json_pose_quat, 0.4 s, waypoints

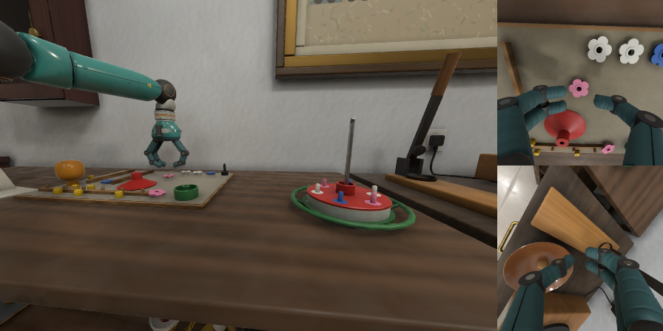R 694 -243 160, 25 31 -92, 37 85 39, 15, tips 0 -17 145, 12 16 147, -12 16 147. L 494 553 45, -2 0 -100, 39 -92 0, 35, tips 0 27 129, 12 -26 130, -12 -25 131. Base. Head 31 10. Camera 172 48 144, 84 51 -17, 52 -85 0
{"right": {"position": [0.694, -0.243, 0.160], "rotation": [0.093, 0.209, 0.956, 0.182], "gripper": 0.015, "thumb": [0.000, -0.017, 0.145], "index": [0.012, 0.016, 0.147], "middle": [-0.012, 0.016, 0.147]}, "left": {"position": [0.494, 0.553, 0.045], "rotation": [0.000, 0.980, 0.199, -0.010], "gripper": 0.035, "thumb": [0.000, 0.027, 0.129], "index": [0.012, -0.026, 0.130], "middle": [-0.012, -0.025, 0.131]}, "base": [0.000, 0.000, 0.000], "head": [0.546, 0.172]}

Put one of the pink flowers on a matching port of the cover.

{"left": {"position": [0.493, 0.554, 0.007], "rotation": [-0.002, 0.981, 0.194, -0.010], "index": [0.012, -0.026, 0.131], "middle": [-0.012, -0.026, 0.131]}, "head": [0.544, 0.172]}
